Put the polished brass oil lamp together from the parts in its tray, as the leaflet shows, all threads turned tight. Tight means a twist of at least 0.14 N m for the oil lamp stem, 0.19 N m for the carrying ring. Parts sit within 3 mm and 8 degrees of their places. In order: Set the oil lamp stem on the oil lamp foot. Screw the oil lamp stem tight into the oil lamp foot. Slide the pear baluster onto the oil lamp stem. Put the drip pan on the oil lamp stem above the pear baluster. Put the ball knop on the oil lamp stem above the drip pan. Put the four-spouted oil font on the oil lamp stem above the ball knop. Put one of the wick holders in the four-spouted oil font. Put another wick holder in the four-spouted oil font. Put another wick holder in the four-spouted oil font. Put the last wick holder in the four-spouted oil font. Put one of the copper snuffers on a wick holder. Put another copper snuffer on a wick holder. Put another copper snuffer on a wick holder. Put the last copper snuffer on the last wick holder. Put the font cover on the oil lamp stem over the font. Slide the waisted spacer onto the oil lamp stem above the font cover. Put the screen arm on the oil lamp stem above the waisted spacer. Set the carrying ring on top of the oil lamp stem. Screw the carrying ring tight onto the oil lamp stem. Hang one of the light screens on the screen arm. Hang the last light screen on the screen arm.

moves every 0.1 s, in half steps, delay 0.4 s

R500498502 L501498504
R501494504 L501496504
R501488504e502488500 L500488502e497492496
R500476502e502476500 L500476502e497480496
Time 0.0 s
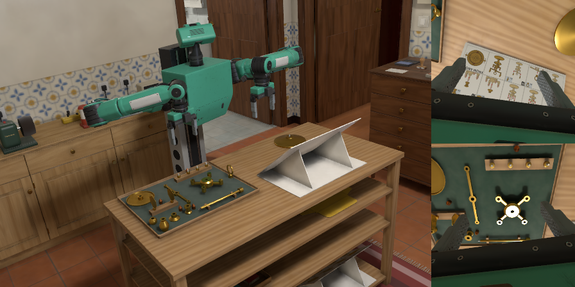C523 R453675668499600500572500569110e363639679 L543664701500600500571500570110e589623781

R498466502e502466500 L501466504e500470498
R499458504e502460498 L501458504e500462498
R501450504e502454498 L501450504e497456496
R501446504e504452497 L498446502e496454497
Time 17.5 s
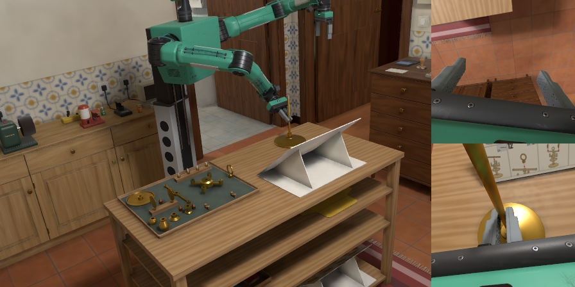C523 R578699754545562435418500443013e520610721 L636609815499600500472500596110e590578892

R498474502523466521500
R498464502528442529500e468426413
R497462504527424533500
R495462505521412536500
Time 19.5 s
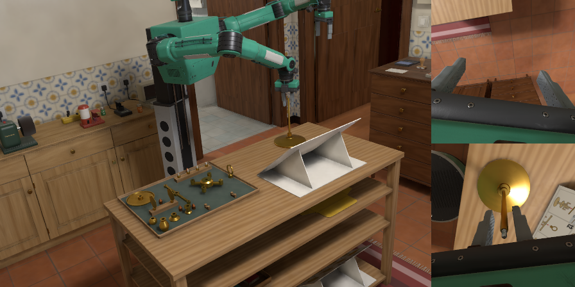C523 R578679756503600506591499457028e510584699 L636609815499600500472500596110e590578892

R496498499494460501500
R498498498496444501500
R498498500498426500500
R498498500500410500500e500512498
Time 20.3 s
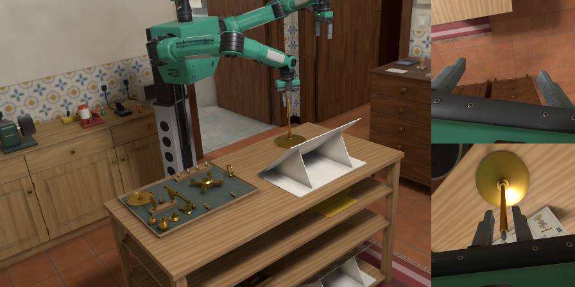C523 R578679755500600499599500514028e511585701 L636609815499600500472500596110e590578892

R498498500500400500500e502510502
R498498498500402500500
R498498498498412500500
R496498501498426500500
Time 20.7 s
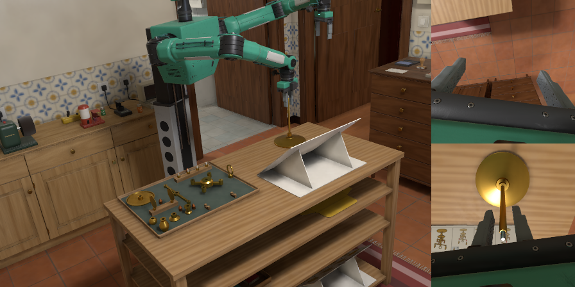C523 R577679755500600500564500577028e511587700 L636609815499600500472500596110e590577892

R496498501500452500500
hold
R498498498500496500500
R498498500
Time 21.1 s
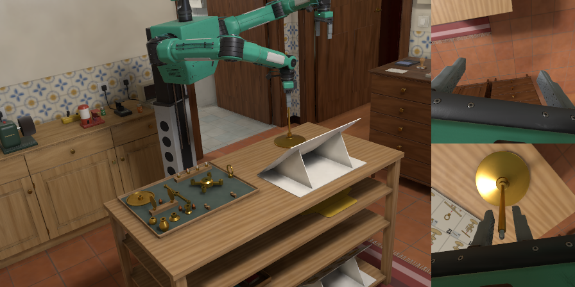C523 R578679755500600500499500600028e511589699 L636609815499600500472500596110e590577892

R496498501500500500472
R498498498
R499498496
hold
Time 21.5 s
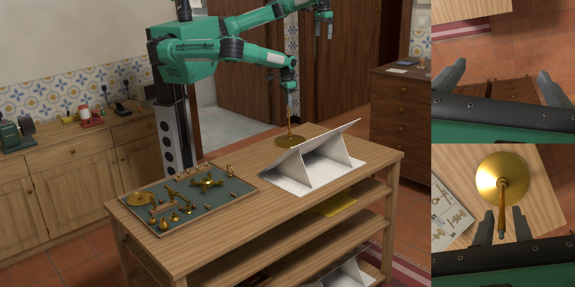C523 R577679755500600500478500597028e511590699 L636609815499600500472500596110e590577892

R498498500500500500500
hold
hold
R498498498500512500500
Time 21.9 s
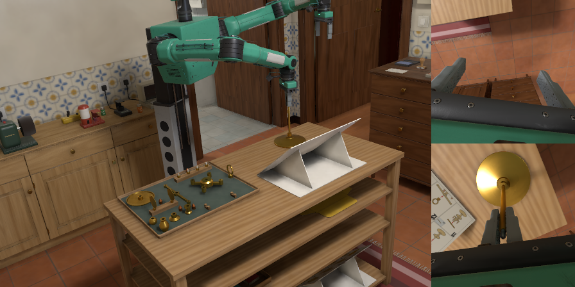C523 R578679755500600500478500597010e510590699 L636609815499600500472500596110e590577892

R498500498500528500500
R498500500500558500500
R498500500500588500500e505492509
R498500500500604500500
R498500500500610500500
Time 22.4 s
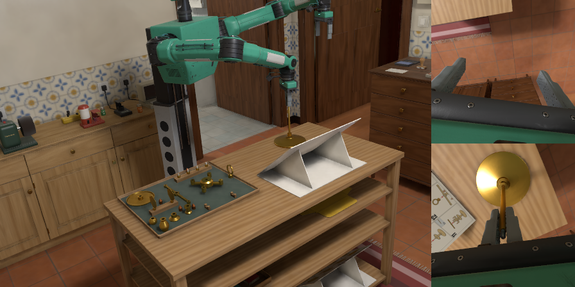C523 R578679755500600500480500598010e510590699 L636609815499600500472500596110e590577892

R498500498500610500500
R498500498500612500500
R498500498500612500500e505492509
R498500500500610500500
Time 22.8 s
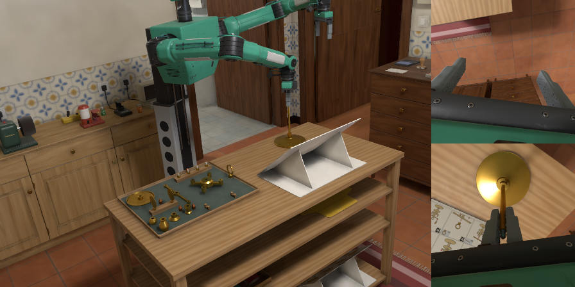C523 R578679755500600500537500593010e511588700 L636609815499600500472500596110e590578892

R498500500500612500500
R498500498500612500500e506488511
R498500498500610500500
R498500500500612500500
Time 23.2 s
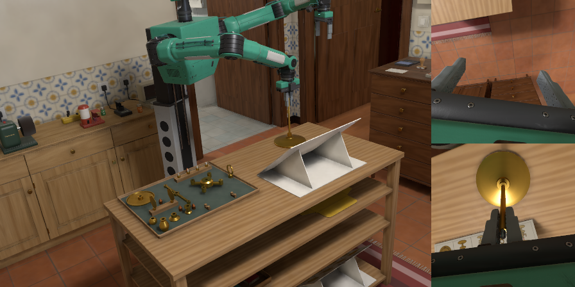C523 R578679755499600500593501537010e511586701 L636609815499600500472500596110e590578892

R498500500500612500500
R498500498500610500500e506482515
R498500498500610500500
R498500500500612500500
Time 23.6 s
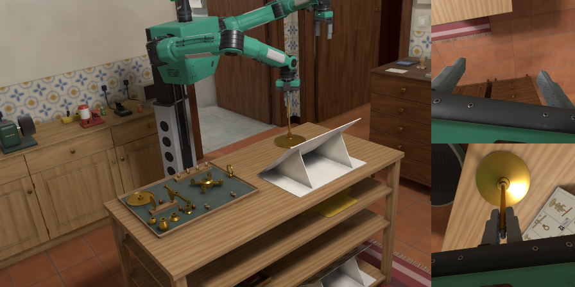C523 R578679755499600500590501457010e512583702 L636608815499600500472500596110e590578892

R498498500500610500500
R498498500500610500500
R498498500500612500500
R498498500500612500500
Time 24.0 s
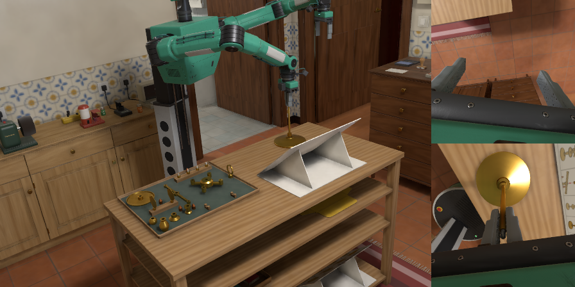C523 R578679755499600500530500405010e513578705 L636608815499600500472500596110e590577892

R498498500498610500500
R498498500500610500500e503498508
R498498498500612500500
R498498498500612500500e502508500
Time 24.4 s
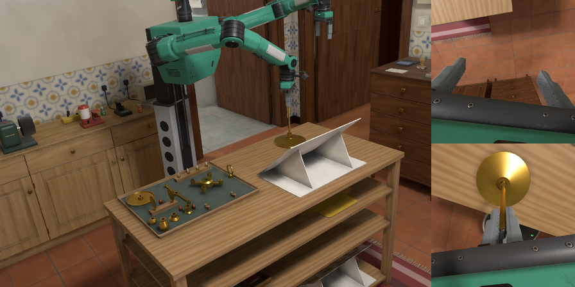C523 R578679755499600500451500413010e513574708 L636609815499600500472500596110e590577892

R498498500500612500500
R498498500500610500500
R498498500500580500500
R498498500500536500500
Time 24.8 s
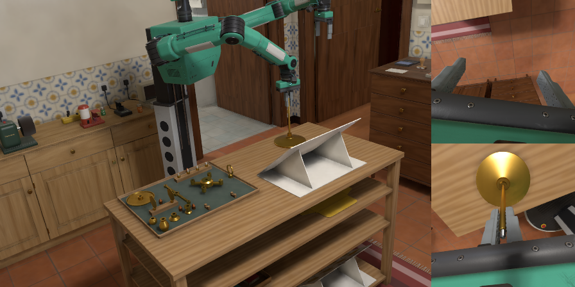C523 R578679755499600500403499476010e514571710 L636609815499600500472500596110e590578892

hold
hold
R498498500500498500514
hold
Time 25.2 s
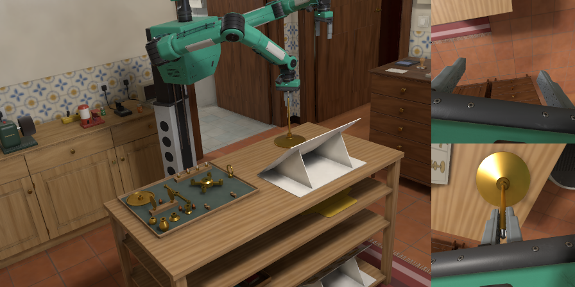C523 R578679755499600500412499547010e514569712 L636608815499600500472500596110e590578892

hold
hold
R496498499500488500500
R496498499500448500500
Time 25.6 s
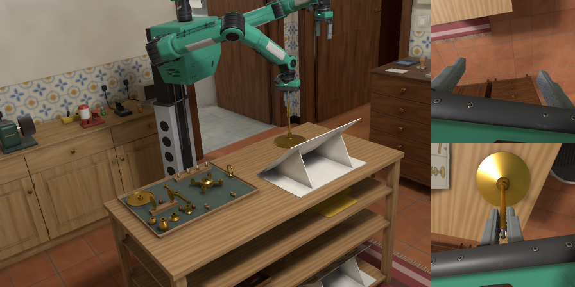C523 R578679755499600500413499550022e514569712 L636609815499600500472500596110e590578892

R498498498500412500500
R498500498500396500500
R498498500500394500500
R496498501500392498500
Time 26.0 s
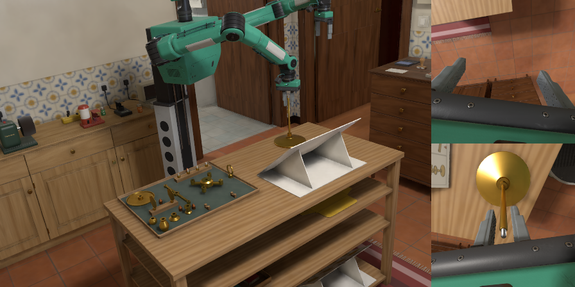C523 R578679755499600500412499547024e514569712 L636609815499600500472500596110e590578892

R496498499500392498500
R496498501500394500500
R498498500500394500500
R498500500500392500500
